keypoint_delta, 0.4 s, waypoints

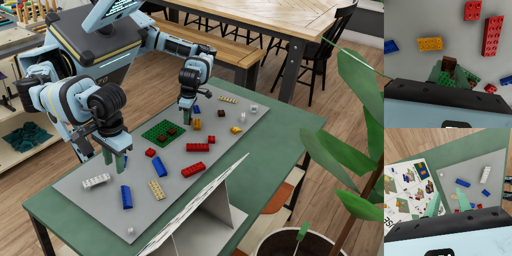R -189 648 686, -2 100 1, -77 -2 64, 39. L 15 857 1210, 0 100 0, -31 0 -95, 30. Base. Camera 938, 2 60 80, 100 -4 0

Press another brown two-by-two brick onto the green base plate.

R500501500 L410511511502500531493500469 B500500500
